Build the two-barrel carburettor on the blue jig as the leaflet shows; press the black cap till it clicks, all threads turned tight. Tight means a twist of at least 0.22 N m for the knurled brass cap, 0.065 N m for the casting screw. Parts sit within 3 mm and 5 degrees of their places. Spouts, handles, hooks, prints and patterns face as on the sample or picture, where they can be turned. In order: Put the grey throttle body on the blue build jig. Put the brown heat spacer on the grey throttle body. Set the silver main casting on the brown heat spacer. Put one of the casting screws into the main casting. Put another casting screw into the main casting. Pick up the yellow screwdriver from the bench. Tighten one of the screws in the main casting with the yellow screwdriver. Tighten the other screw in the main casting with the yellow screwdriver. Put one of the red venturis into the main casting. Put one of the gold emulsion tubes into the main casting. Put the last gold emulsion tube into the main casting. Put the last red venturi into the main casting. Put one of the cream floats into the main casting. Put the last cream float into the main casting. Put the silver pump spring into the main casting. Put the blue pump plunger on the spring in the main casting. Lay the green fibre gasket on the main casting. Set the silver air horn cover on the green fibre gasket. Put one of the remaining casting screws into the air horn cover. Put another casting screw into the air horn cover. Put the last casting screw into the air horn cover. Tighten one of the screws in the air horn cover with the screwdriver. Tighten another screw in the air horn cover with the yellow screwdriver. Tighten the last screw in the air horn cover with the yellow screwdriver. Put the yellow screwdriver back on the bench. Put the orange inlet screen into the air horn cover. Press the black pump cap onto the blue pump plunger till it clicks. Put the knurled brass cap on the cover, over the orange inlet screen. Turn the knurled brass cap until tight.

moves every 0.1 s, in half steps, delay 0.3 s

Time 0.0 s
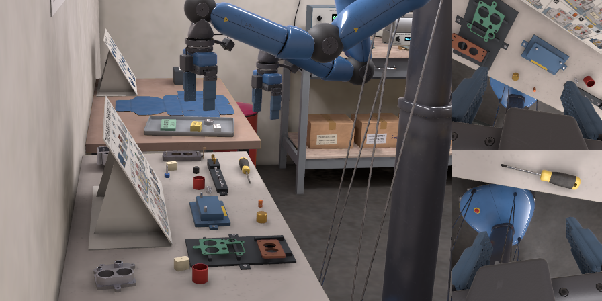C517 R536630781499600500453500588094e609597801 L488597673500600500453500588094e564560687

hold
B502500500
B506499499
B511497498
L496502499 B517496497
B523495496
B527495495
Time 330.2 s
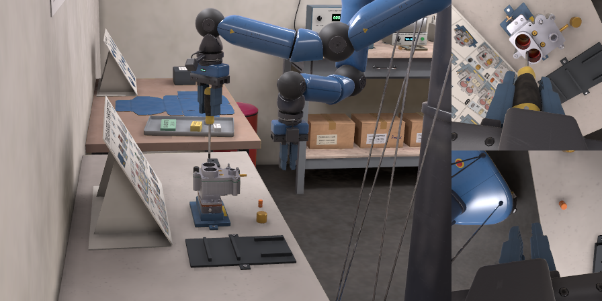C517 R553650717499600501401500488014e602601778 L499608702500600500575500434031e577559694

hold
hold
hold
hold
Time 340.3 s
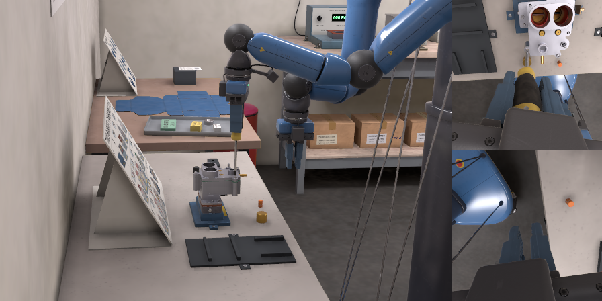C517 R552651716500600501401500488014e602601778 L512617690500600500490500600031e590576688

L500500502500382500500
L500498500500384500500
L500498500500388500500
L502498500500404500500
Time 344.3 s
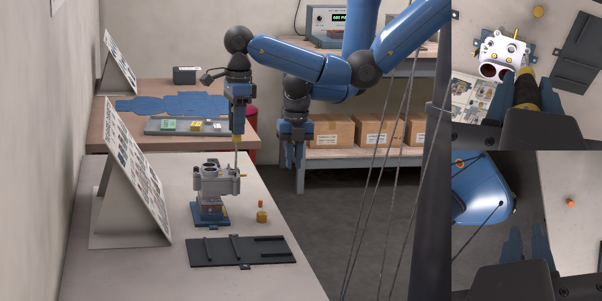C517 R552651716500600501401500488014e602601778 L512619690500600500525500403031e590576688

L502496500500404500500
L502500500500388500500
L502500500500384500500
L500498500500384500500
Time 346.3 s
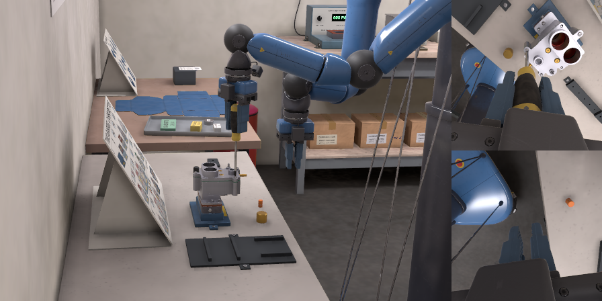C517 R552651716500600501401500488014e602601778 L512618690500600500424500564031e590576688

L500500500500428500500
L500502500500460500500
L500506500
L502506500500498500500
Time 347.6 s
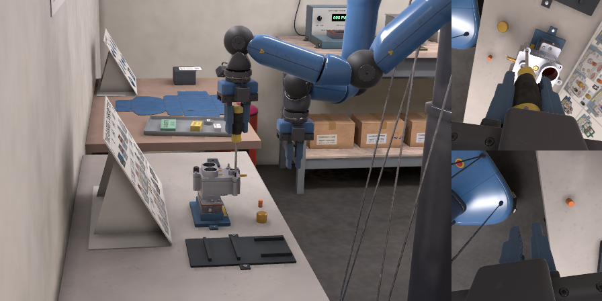C517 R552651716500600501401500488014e602601778 L512619690500600500401500485031e590576688

L500502500500620500500
L502502500500620500500
L502502500500618500500
L500502500500618500500
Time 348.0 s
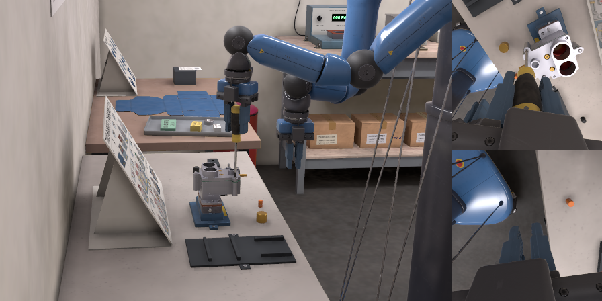C517 R552651716500600501401500488014e602601778 L512619690500600500426500567031e590576688

L500502500500618500500
L500502500500618500500
L500502500500618500500
L500502500500618500500
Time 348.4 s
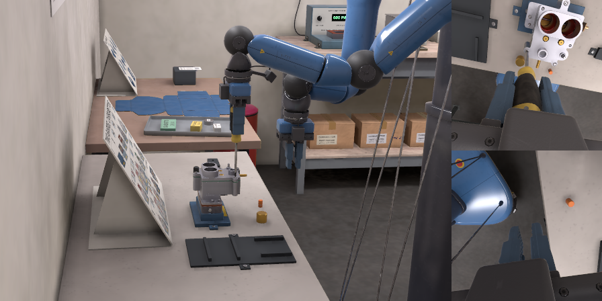C517 R552651716500600501401500488014e602601778 L512619690500600500506500600031e590576688

L500502500500618500500
L500502500500618500500
L500502500500620500500
L500502500500618500500
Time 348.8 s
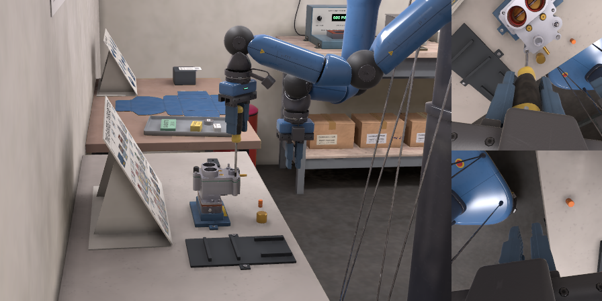C517 R552651716500600501401500488014e602601778 L512619690500600500581500558031e590576688

L500502500500618500500
L500502500500618500500
L500502500500618500500
L500502500500616500500
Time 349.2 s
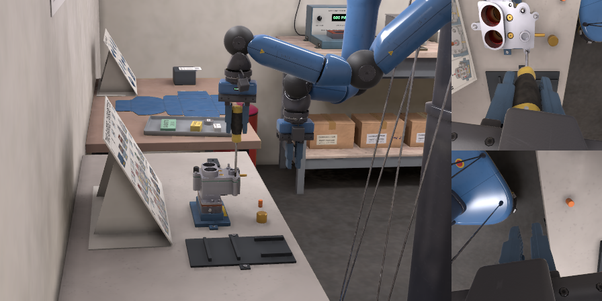C517 R552651716500600501401500488014e602601778 L512619690500600500596500472031e590576688

L500502500500602500500
L500502500500580500500
L500502500500544500500
L500502500500514500500
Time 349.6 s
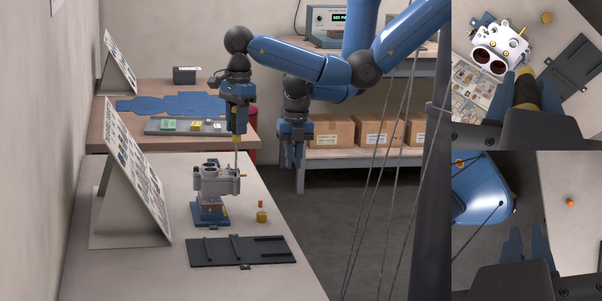C517 R552651716500600501401500488014e602601778 L512619690500600500543500410031e590576688

hold
hold
L500496500500490500500
L502490500500474500500
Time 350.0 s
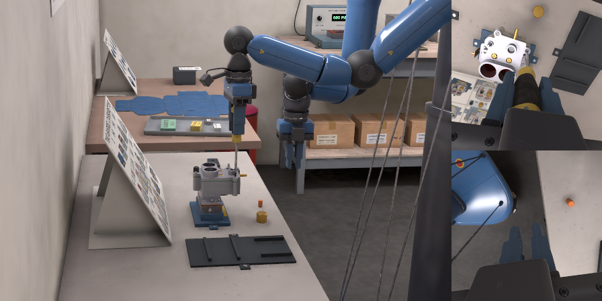C517 R552651716500600501401500488014e602601778 L512619690500600500524500403031e590576688

L500490500500438500500
L500496500500402500500
L502500500500386500500
L502500500500384500500
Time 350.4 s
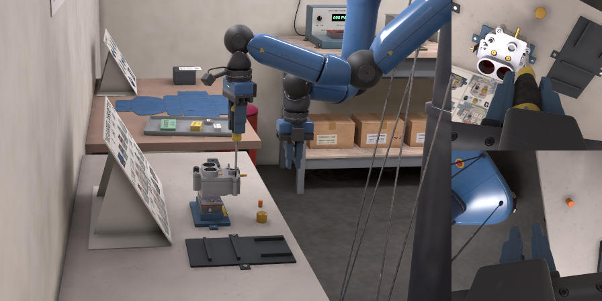C517 R552651716500600501401500488014e602601778 L512618690500600500547500412031e590576688

L500498500500384500500
L500498500500384500500
L500498500500384500500
L500500500500384500500
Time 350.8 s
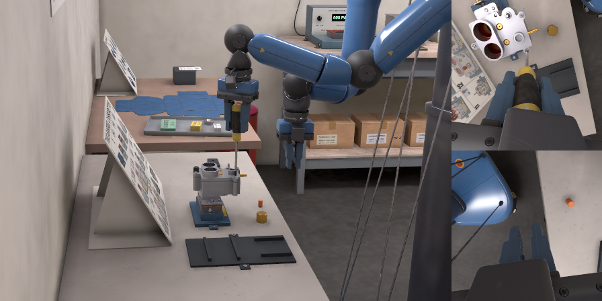C517 R552651716500600501401500488014e602601778 L512618690500600500598500479031e590576688

L502500500500384500500
L502498500500384500500
L500498502500384500500
L500498502500384500500
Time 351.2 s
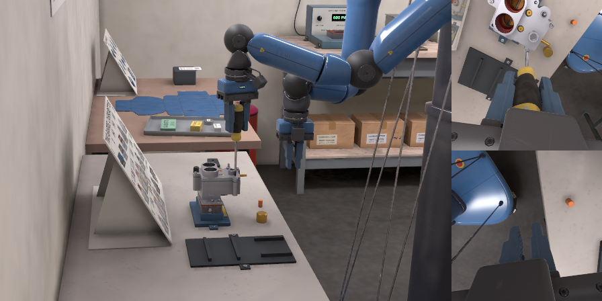C517 R552651716500600501401500488014e602601778 L512618690500600500578500563031e590576688

L500500500502384500500
L500500500502384500500
L500500500500384500500
L500498500500384500500
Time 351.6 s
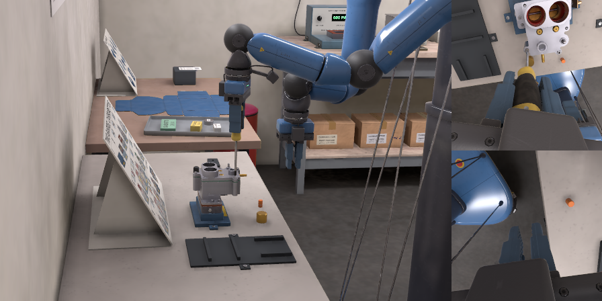C517 R552651716500600501401500488014e602601778 L512618690500600500512500599031e590576688

L502498500500384500500
L502498500500384500500
L500500500500384500500
L500500500500386500500
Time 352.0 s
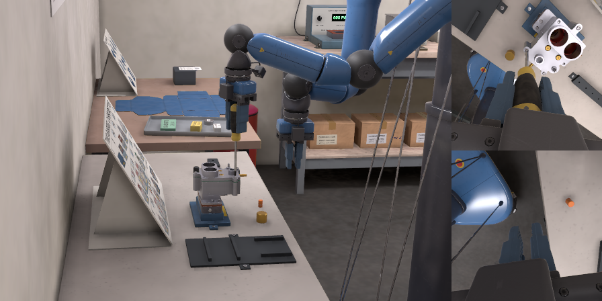C517 R552651716500600501401500488014e602601778 L512618690500600500424500564031e590576688

L500498500500404500500
L500498500500428500500
L500502500500460500500
L500506500
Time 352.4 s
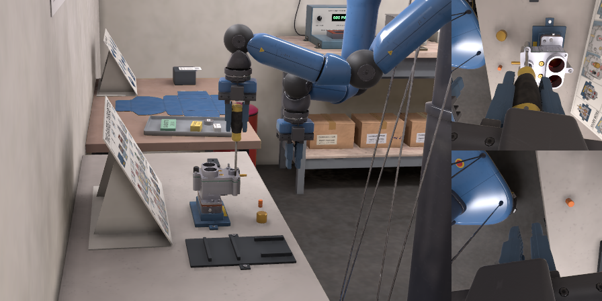C517 R552651716500600501401500488014e602601778 L512618690500600500401500488031e590576688

L502508500500498502500
L502506500
hold
hold
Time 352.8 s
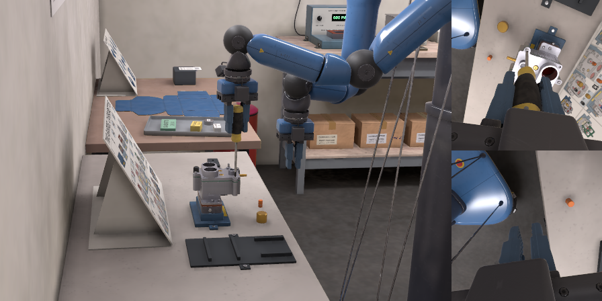C517 R552651716500600501401500488014e602601778 L512619690500600500404500470031e590576688

hold
L498502500500550498500
L500502500500600498500
L500502500500616500500
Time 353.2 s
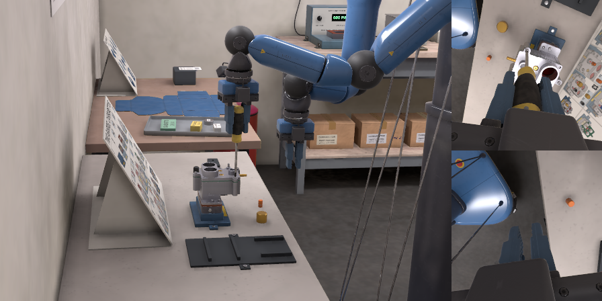C517 R552651716500600501401500488014e602601778 L512619690499600500404499470031e590576688

L502502500500618500500
L500502500500618500500
L500502500500618500500
L500502500500618500500
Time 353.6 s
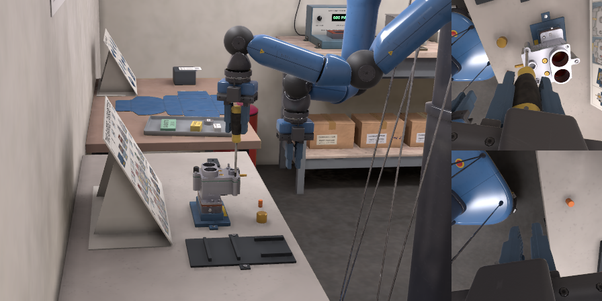C517 R552651716500600501401500488014e602601778 L512619690500600500413500549031e590576688

L500502500500618500500
L500502500500618500500
L500502500500618500500
L500502500500618500500
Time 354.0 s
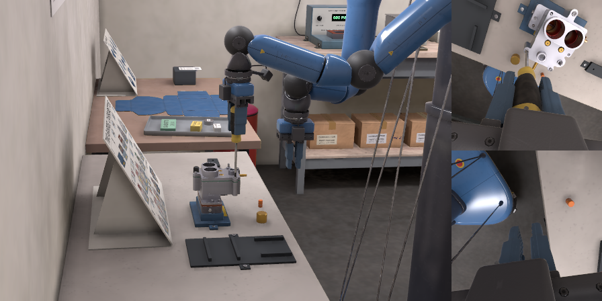C517 R552651716500600501401500488014e602601778 L512619690500600500473500596031e590576688

L500502500500618500500
L500502500500618500500
L500502500500618500500
L500502500500616500500
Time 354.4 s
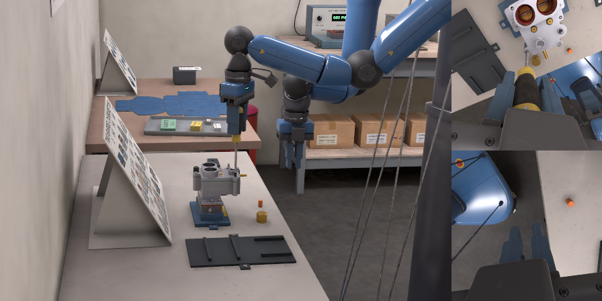C517 R552651716500600501401500488014e602601778 L512619690500600500559500581031e590576688

L500502500500616500500
L500502500500618500500
L500502500500618500500
L500502500500618500500
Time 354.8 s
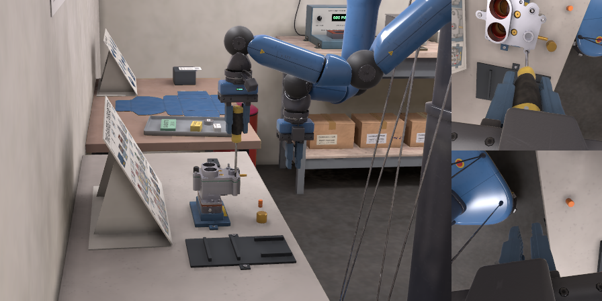C517 R552651716500600501401500488014e602601778 L512619690500600500600500506031e590576688

L500502500500616500500
L500502500500600500500
L500502500500578500500
L500502500500546500500
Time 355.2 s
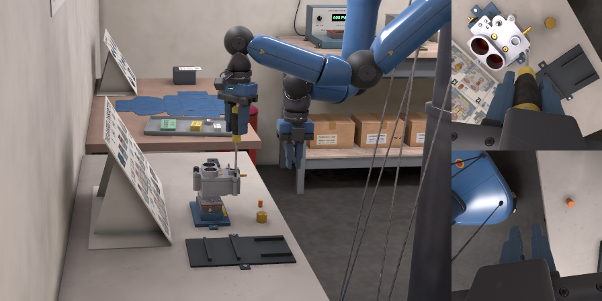C517 R552651716500600501401500488014e602601778 L512619690500600500558500419031e590576688

hold
hold
hold
L500496500500490500500
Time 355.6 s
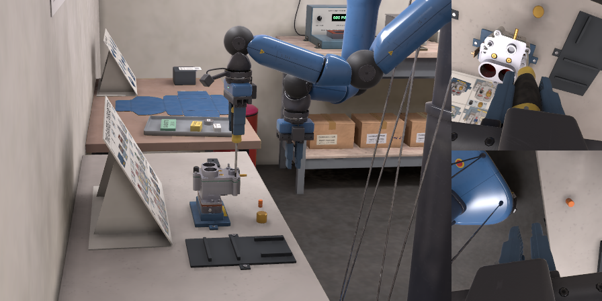C517 R552651716500600501401500488014e602601778 L512619690500600500524500403031e590576688

L500490500500474500500
L500490500500436500500
L502496500500402500500
L502498500500386500500
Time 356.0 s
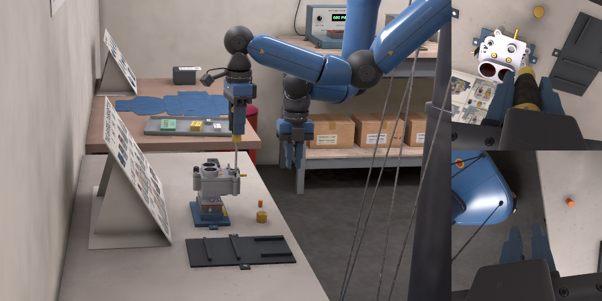C517 R552651716500600501401500488014e602601778 L512619690500600500529500404031e590576688

L502500500500384500500
L500500500500384500500
L500500500500384500500
L500498500500384500500
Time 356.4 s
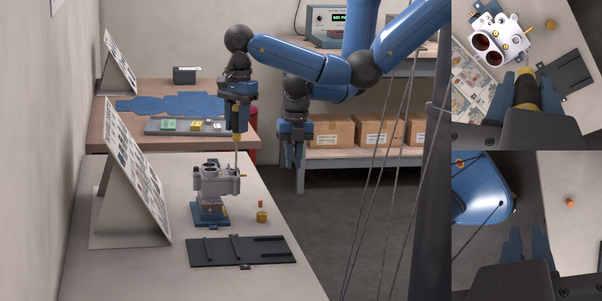C517 R552651716500600501401500488014e602601778 L512618690500600500591500458031e590576688

L501498502500384500500
L501498502500384500500
L500498500500384500500
L500500500500384500500
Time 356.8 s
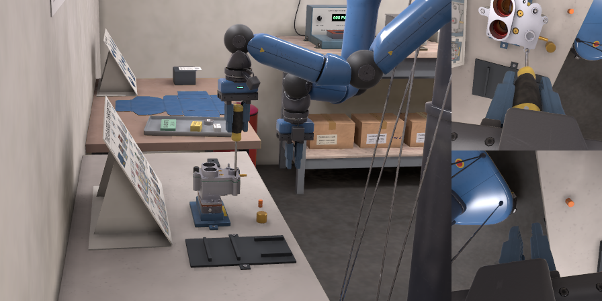C517 R552651716500600501401500488014e602601778 L512618690500600500590500544031e590576688

L500500500500384500500
L500500500500384500500
L500498500502384500500
L500498500502384500500
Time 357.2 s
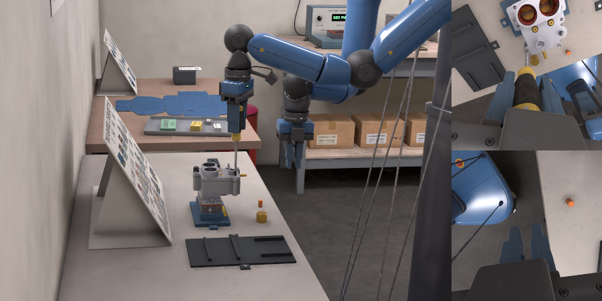C517 R552651716500600501401500488014e602601778 L512618690500600500523500597031e590576688

L500498500500382500500
L500498500500382500500
L502500500500384500500
L502500500500384500500
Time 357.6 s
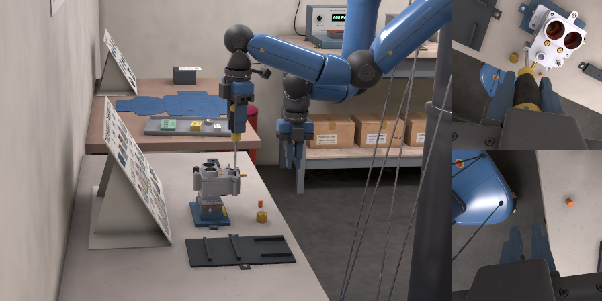C517 R552651716500600501401500488014e602601778 L512618690500600500439500579031e590576688

L500498500500388500500
L500498500500404500500
L500500500500428500500
L500504500500460500500
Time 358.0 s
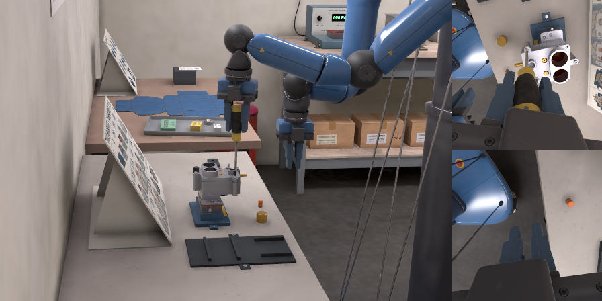C517 R552651716500600501401500488014e602601778 L512618690500600500400500505031e590576688

L500506500
L500506500
L502504500
hold
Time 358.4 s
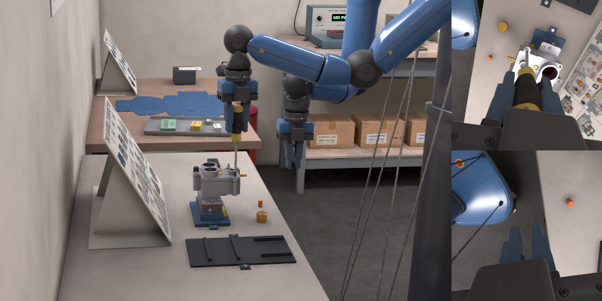C517 R552651716500600501401500488014e602601778 L512619690500600500404500470031e590576688

L500502500
L500502500500500500500
hold
L500502500500508500500
